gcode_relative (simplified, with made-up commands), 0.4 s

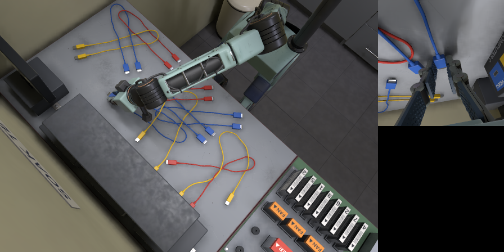R 656 -175 844, 11 -56 -82, 98 18 0, 19. Base. Camera 851 229 1786, -31 -15 -94, -69 71 12

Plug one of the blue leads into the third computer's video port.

G91 G1 X1.8 Y6.5 Z19.4 A-0.1 B0.1 C8.5 S0.0
